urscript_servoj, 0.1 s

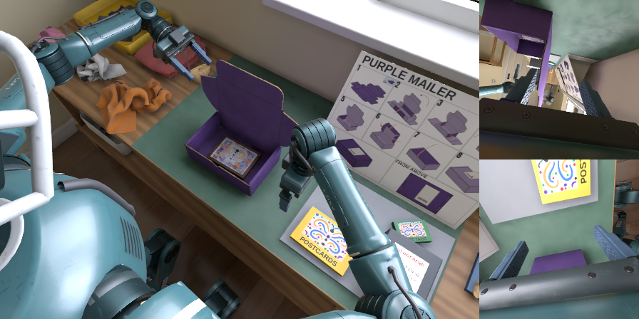R joints 70 42 -71 104 -103 98 -33, 453 -180 847, 1 0 -100, -100 -2 -1, 107. L joints 74 44 -76 46 140 -84 86, 584 257 890, 2 -87 -50, 100 2 1, 70. Torso joints 313. Base. Camera 147 -280 1480, 38 35 -85, 63 -78 -4
servoj([1.2241, 0.7403, -1.2326, 1.8238, -1.8021, 1.7183, -0.5730]) # right
rq_move(6) # right
servoj([1.2917, 0.7602, -1.3259, 0.8105, 2.4485, -1.4664, 1.4999]) # left
rq_move(93) # left
set_torso([0.313])
set_base([0.000, 0.000, 0.0000])

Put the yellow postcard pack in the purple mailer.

servoj([1.1868, 0.9435, -1.2006, 1.8843, -1.7702, 1.6876, -0.6811]) # right
set_base([0.000, 0.000, -0.0006])
